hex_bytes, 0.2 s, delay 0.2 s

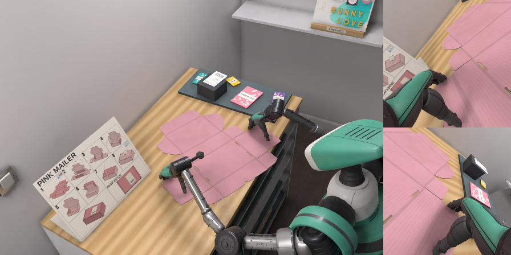R 207 1295 1302, 5 100 -6, -60 8 80, 96, tips 15 -12 123, 21 106 124, 4 108 125, -13 107 122, -28 104 102. L -173 1294 1029, 4 100 -7, 58 -8 -81, 96, tips 15 12 123, 21 -106 124, 4 -107 126, -13 -107 122, -28 -104 102. Base. Camera 2173, -6 69 72, 100 8 0

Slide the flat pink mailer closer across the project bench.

7ED7E28017F87FE76E00080080080080080080080080080080080080080080080082792581581481A774000800800800800800800800800800800800800800800800800800800
